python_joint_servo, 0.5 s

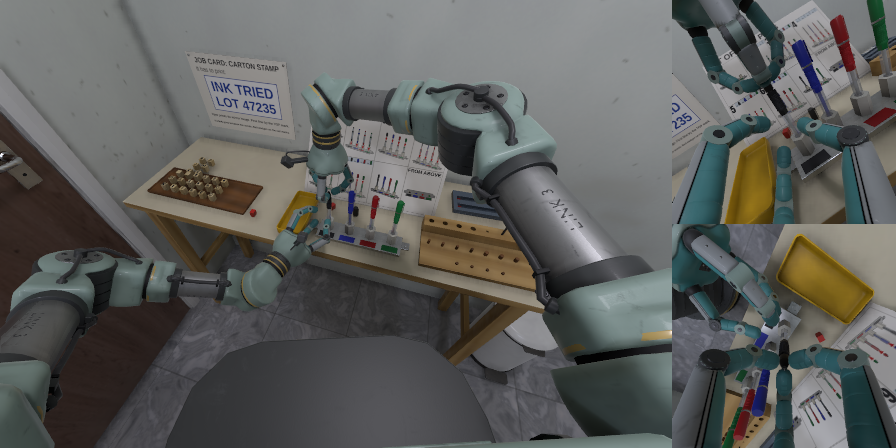R joints 97 2 -109 55 -101 94 -139, 609 -9 138, 0 0 -100, 94 -33 0, 13, tips 0 -14 132, 13 7 132, -12 7 133. L joints 62 33 -111 102 -40 -63 -128, 575 21 82, 82 -57 0, -57 -82 0, 36, tips 0 26 146, 23 -13 146, -23 -13 147. Torso joints 362. Base. Camera 106 -3 595, 66 -3 -75, -5 -100 0
right.servo_j([1.697, 0.033, -1.910, 0.956, -1.769, 1.644, -2.421])
right.gripper.move(0.013)
right.move_thumb(0.000, -0.014, 0.132)
right.move_index(0.013, 0.007, 0.132)
right.move_middle(-0.012, 0.007, 0.133)
left.servo_j([1.090, 0.567, -1.942, 1.782, -0.696, -1.092, -2.238])
left.gripper.move(0.036)
left.move_thumb(0.000, 0.026, 0.146)
left.move_index(0.023, -0.013, 0.146)
left.move_middle(-0.023, -0.013, 0.147)
torso.move(0.362)
base.move(0.000, 0.000, 0.000)

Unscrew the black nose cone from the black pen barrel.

right.servo_j([1.666, 0.045, -1.817, 0.954, -1.877, 1.713, -1.150])
left.move_thumb(0.000, 0.026, 0.147)
left.move_index(0.024, -0.013, 0.146)
